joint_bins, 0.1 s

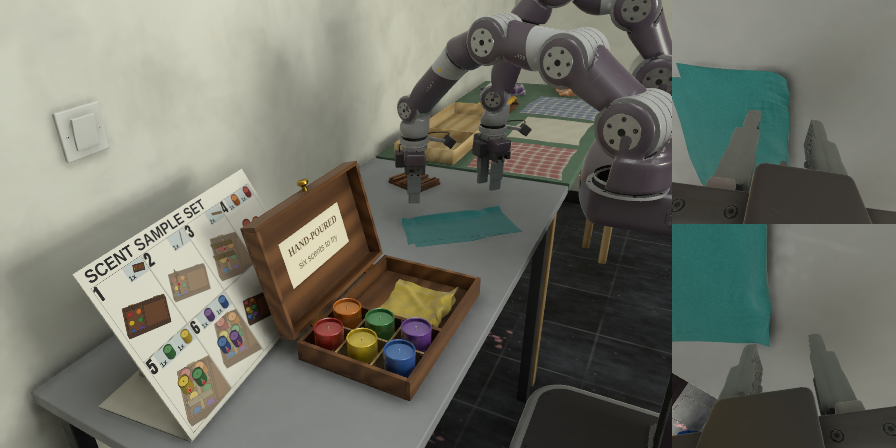R joints -9 24 36 102 3 17 -46, 396 -134 77, 1 1 -100, 80 -60 0, 44. L joints -19 53 17 65 1 43 47, 540 18 79, 1 -1 -100, 46 -89 2, 41. Torso joints 733. Base. Camera 14 1201 650, 49 -75 -45, -85 -52 -6

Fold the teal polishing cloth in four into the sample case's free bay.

127 129 127 126 128 130 116 119 129 123 131 134 127 125 116 109 128 128 128 128
